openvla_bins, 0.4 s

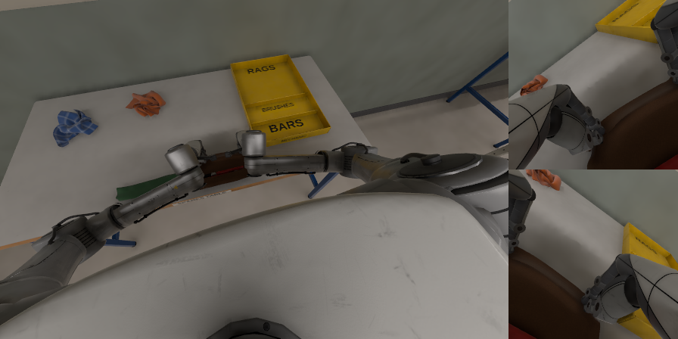R -51 -83 758, -4 44 90, -25 -87 42, 0, tips 18 45 134, 27 52 135, 6 49 131, -11 43 66. L -220 -44 740, 3 43 90, 24 87 -42, 0, tips 17 -43 134, 26 -53 135, 6 -50 134, -11 -43 68. Base. Camera 1462, 0 -44 -90

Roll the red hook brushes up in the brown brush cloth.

129 126 120 135 126 128 0 127 128 129 128 128 128 128 128 128 128 129 124 128 126 120 136 127 129 0 128 128 128 128 128 128 128 128 128 128 127 125 128 128 128
